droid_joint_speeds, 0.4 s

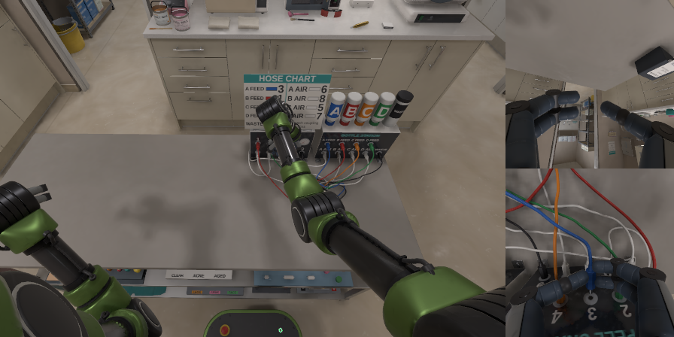R joints -15 39 60 -37 -101 -84, 692 -111 939, 7 7 -100, -8 99 7, 5, tips 0 -10 126, 12 11 129, -12 12 130. L joints 46 3 135 -26 -84 -106, 412 583 1108, 61 32 -72, -41 91 5, 27, tips 0 23 129, 12 -21 130, -12 -21 130. Torso joints 669. Base. Head 0 54. Camera 107 1 1665, 58 0 -82, 0 -100 0

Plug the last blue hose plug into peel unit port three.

[0.00, 0.00, 0.00, 0.00, 0.00, 0.00, 1.00, 0.000, 0.000, 0.000, 0.000, 0.000, 0.000, 0.000, 0.000, 0.000, 0.00, 0.00, 0.00, 0.00, 0.00, 0.00, 0.79, 0.000, 0.000, 0.000, 0.000, 0.000, 0.000, 0.000, 0.000, 0.000, 0.000, 0.000, 0.000, 0.000, 0.00, 0.00]
